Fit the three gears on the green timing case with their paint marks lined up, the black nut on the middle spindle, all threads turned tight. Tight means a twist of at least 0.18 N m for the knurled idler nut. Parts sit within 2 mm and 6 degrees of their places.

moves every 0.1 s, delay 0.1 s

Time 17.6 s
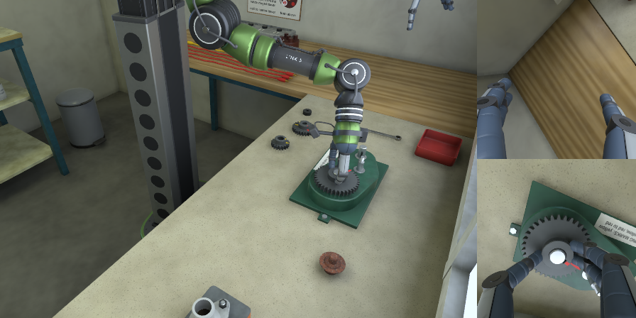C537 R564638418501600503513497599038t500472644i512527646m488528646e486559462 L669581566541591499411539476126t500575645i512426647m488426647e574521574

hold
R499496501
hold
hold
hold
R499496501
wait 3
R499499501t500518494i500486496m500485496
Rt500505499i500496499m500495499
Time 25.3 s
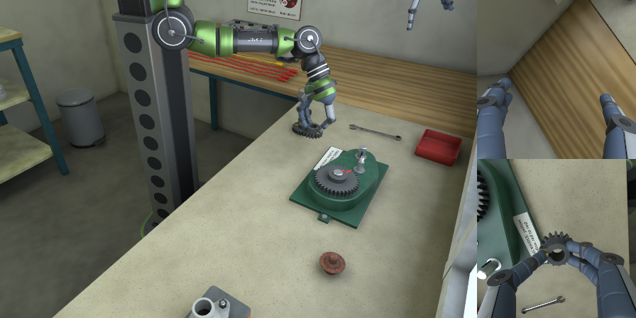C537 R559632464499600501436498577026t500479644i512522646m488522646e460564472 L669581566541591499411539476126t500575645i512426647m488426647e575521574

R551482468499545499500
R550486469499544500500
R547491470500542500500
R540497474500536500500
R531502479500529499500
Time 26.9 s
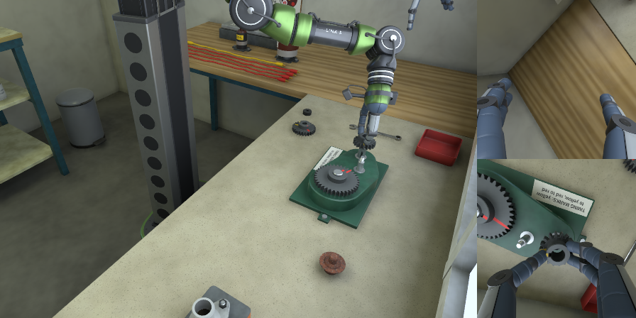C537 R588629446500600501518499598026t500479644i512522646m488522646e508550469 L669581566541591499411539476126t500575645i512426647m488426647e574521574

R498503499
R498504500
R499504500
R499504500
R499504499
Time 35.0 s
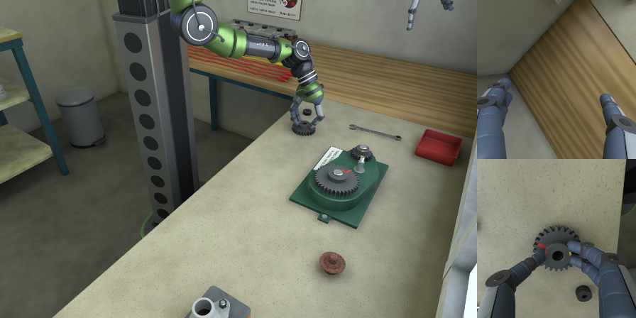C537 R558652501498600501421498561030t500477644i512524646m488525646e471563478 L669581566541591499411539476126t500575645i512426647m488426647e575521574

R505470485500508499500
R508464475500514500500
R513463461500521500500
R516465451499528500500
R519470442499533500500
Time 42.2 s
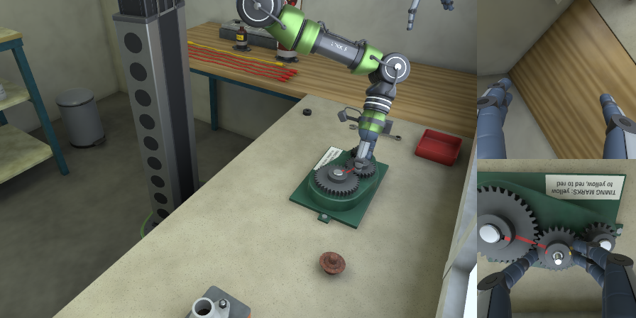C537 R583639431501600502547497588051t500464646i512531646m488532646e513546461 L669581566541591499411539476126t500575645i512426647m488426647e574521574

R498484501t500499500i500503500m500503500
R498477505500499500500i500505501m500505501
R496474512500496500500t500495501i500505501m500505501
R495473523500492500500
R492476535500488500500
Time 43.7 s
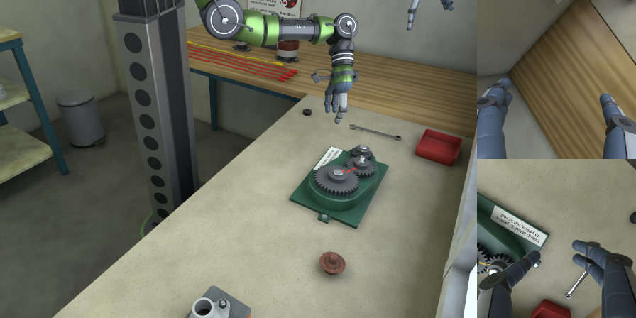C537 R574630481500600500490500600047t500467645i512531647m488531646e489559479 L669581566541591499411539476126t500575645i512426647m488426647e575521574

R487516568501477500500
R487516567501478500500
R487517567500478500500
R488518563500479499500
R489518556500481500500
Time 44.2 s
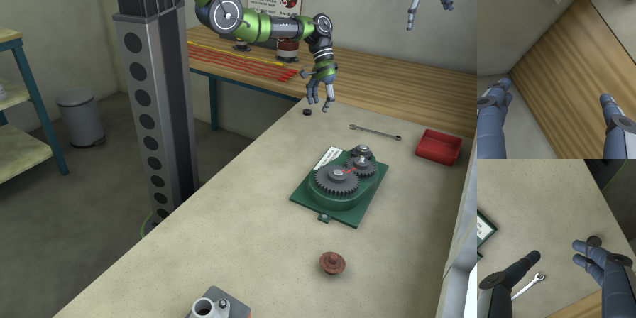C537 R568638511500600500458500591047t500467645i512531647m488531646e488558487 L669581566541591499411539476126t500575645i512426647m488426647e575521574

R491516545501485500500
R493512531501489500500
R495507519
R496504508501497500500
hold
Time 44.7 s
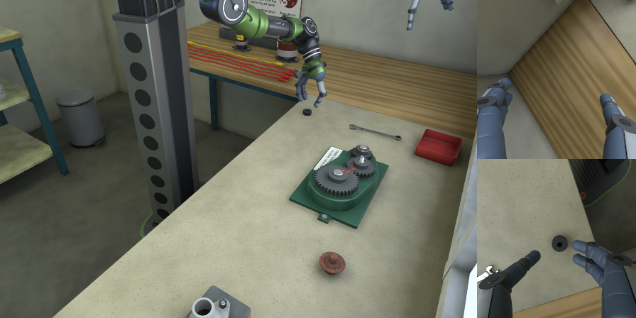C537 R565644529500600499440500580047t500467645i512531647m488531646e490556495 L669581566541591499411539476126t500575645i512426647m488426647e575521574

R499500500
hold
hold
R499503499
R499509499t500504500i500497500m500497500
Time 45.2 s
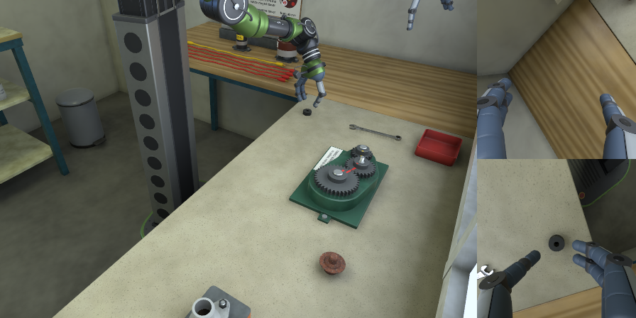C537 R565645530500600500439500579047t500467645i512531647m488531646e490555496 L669581566541591499411539476126t500575645i512426647m488426647e575521574

R499518500t500506499i500495499m500495499
R499523500t500503500i500497500m500497500
R498522500t500509500i500490500m500490500
R498516500t500503500i500498500m500498500
Rt500513497i500491498m500491498
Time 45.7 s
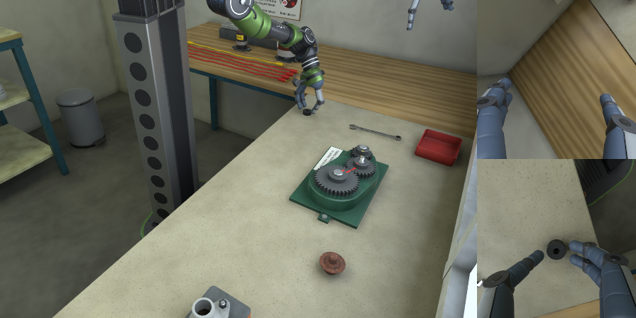C537 R565653530500600500439500579033t500474645i512525646m488525646e494553499 L669581566541591499411539476126t500575645i512426647m488426647e575521574

R498503499t500504500i500495500m500496500
Rt500498501i500496501
Rt500501500i500498500m500499500
Rt500513495i500492497m500492497
Rt500523490i500484494m500484494
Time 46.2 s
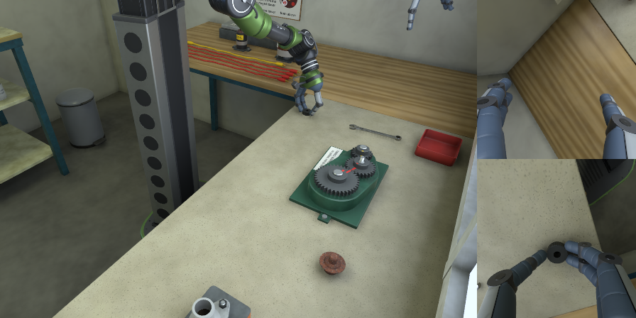C537 R565654530500600500439500579026t500478645i512520646m488521646e496552500 L669581566541591499411539476126t500575645i512426647m488426647e575521574

Rt500523489i500483493m500483493
Rt500522490i500481493m500481493
Rt500521491
hold
R499498499
R499496499
R499492499
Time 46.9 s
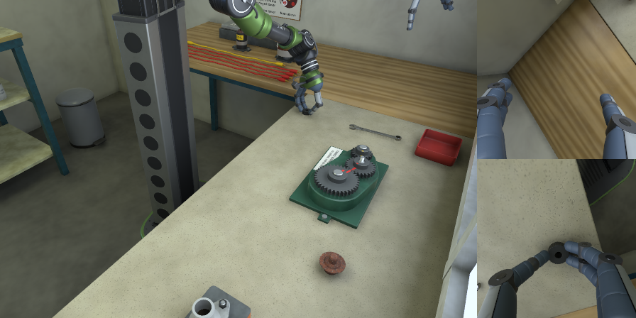C537 R565655530500600500439500579022t500482643i512520646m488520645e496552500 L669581566541591499411539476126t500575645i512426647m488426647e575521574

R499486498
R501479493500499500500
R502471484500498500500
R504468470500496500500
R506468457500494499500
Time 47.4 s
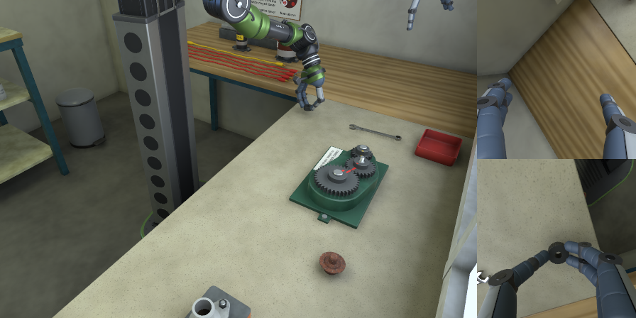C537 R566648528500600500438500579022t500482643i512520646m488520645e491555496 L669581566541591499411539476126t500575645i512426647m488426647e575521574

R508472445500492500500
R509477437499491500500
R510481432499491500500
R511484430499491499500
R511486429500491499500
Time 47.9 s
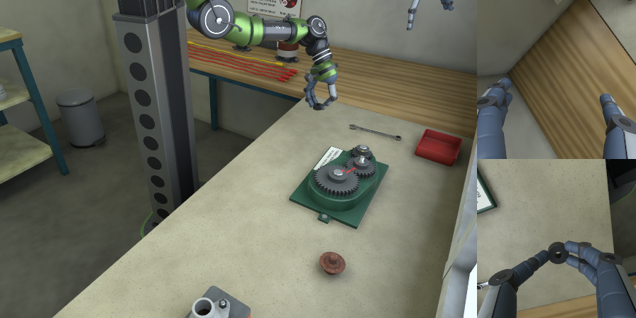C537 R569637505500600500430500571021t500482643i512520646m488520645e481561482 L669581566541591499411539476126t500575645i512426647m488426647e575521574

R512487429500490499500
R511487429500490499500
R511486429499490499500
R511487428499490500500
R512487428499490500500
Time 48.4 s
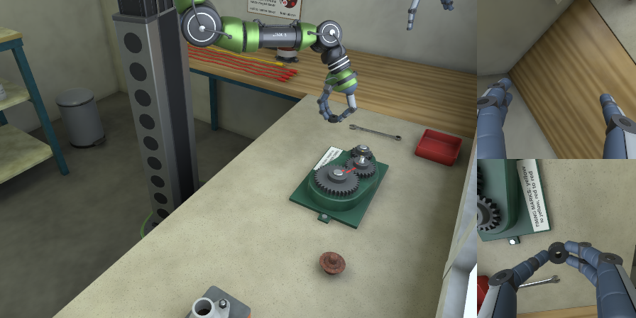C537 R575631475500600501420500561021t500482643i512520646m488520645e476562474 L669581566541591499411539476126t500575645i512426647m488426647e575521574

R512489428499490500500
R511491429499491499500
R510496433499491499500
R509499440499492499500t500520492i500480492m500480492
R507502452500493500500
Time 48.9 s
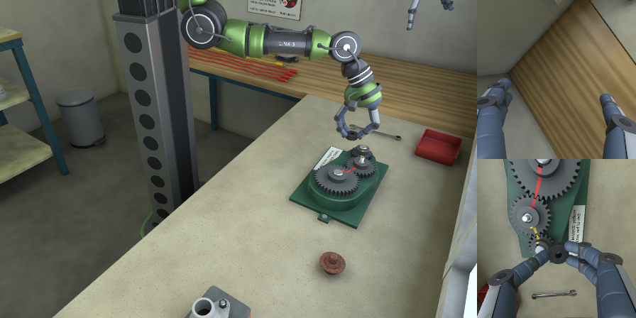C537 R580628448500600500413500550021t500482643i512520646m488520645e480561468 L669581566541591499411539476126t500575645i512426647m488426647e575521574

R505503466
R502502480500497500500
hold
hold
R498499500499500499500
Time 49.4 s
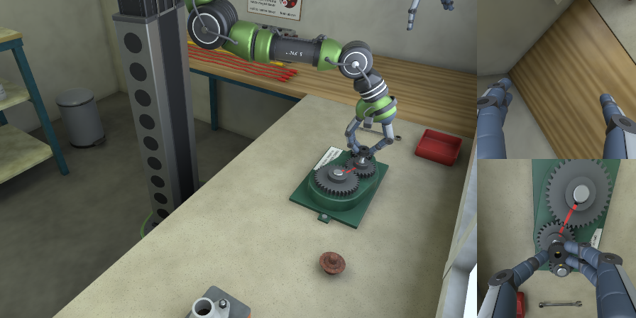C537 R583629431500600501409500542022t500481643i512520646m488520645e485560464 L669581566541591499411539476126t500575645i512426647m488426647e574521574

hold
hold
R499500500
R500501499500500501500
R501501499
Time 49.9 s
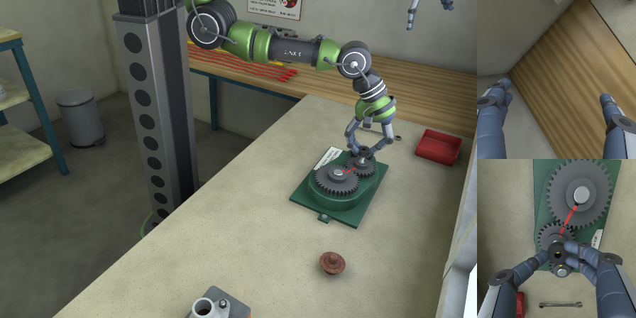C537 R583629431501600500409501542022t500481643i512520646m488520645e484560464 L669581566541591499411539476126t500575645i512426647m488426647e574521574

R501501499
R500502500
R500503500
R499504500
R499504499
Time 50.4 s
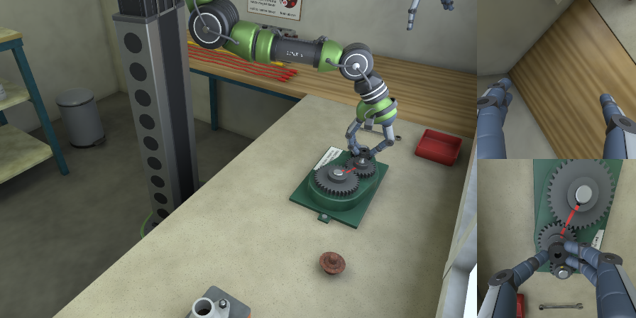C537 R584630431500600500409500542022t500481643i512520646m488520645e486560464 L669581566541591499411539476126t500575645i512426647m488426647e574521574

R499505499
R499505499
R499505500
R499505500
R499505500
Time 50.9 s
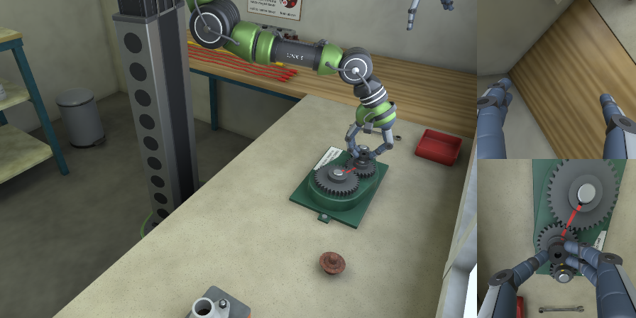C537 R584632431500600500409500542022t500481643i512520646m488520645e486559463 L669581566541591499411539476126t500575645i512426647m488426647e574521574

hold
R499501500500500500500
hold
hold
R498501500500518500500
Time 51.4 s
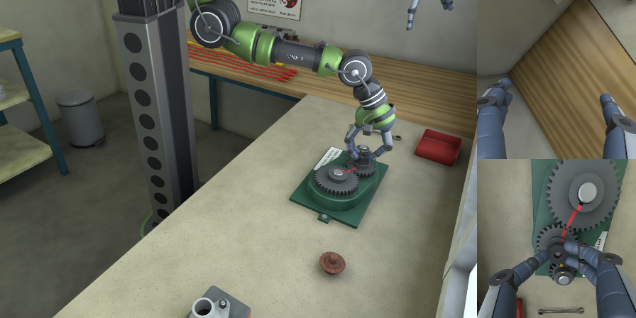C537 R584634431499600500409500542021t500481644i512519645m488519645e487559463 L668581566541591499411539476126t500575645i512426647m488426647e575521574

R498500500500537500500
R497500500500553500500
R497500500500563500500
R498500500499570500500
R498500500499573500500
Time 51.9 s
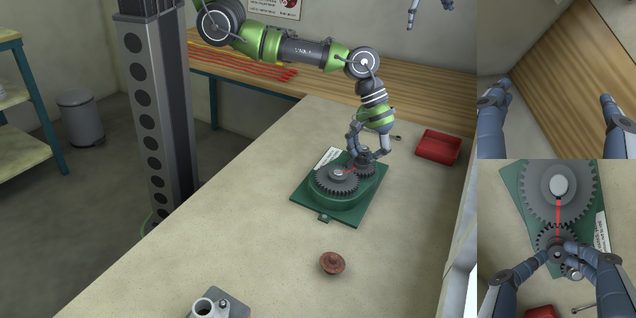C537 R583634431499600501442498581021t500480644i512519645m488519645e491558464 L669581566541591499411539476126t500575645i512426647m488426647e575521574

R498500500499574500500
R498500500499574500500
R498500500499574501500
R498500501500574501500
R497500501500574499500
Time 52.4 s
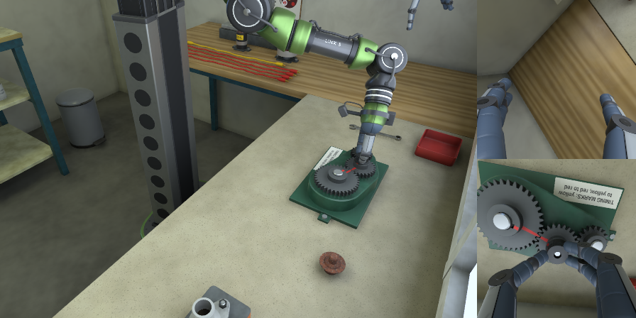C537 R583634431501600502544498590021t500480644i512519645m488519645e510548462 L668581566541591499411539476126t500575645i512426647m488426647e575521574

R497500501500574496500
R497500501501574494500
R497500501502574494500
R497500501504574496500
R498500501505574498500
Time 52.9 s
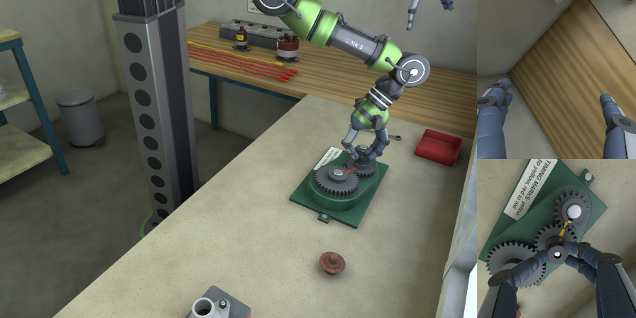C537 R583634431507600498600493504021t500480644i512518645m488519645e521538454 L669581566541591499411539476126t500575645i512426647m488426647e575521574

R499500501506574501500
R500500500506574503500
R500500500505574504500
R500500500504574503500
R500500500503574501500
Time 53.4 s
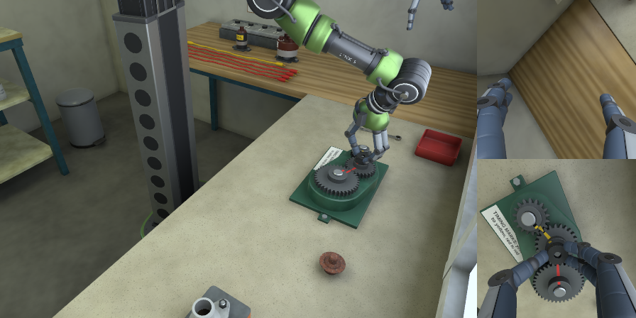C537 R583634431503600498551496414021t500480644i512519645m488519645e518539447 L669581566541591499411539476126t500575645i512426647m488426647e574521574

R499500500502574500500
R499500500501574499500
R499500500501574499500
R499500500501574498500
R499500500501574498500
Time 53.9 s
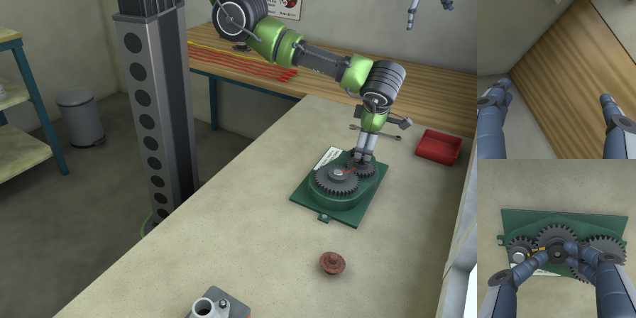C537 R583634431499600498448498415021t500480644i512518645m488519645e499553453 L669581566541591499411539476126t500575645i512426647m488426647e575521574

R499500499500571498500
R499500499500566498500
R499500500500560498500t500519493i500485494m500484494
R499499500500543498500t500508498i500494498m500493498
R498499500500522498500t500499500i500501500m500501500
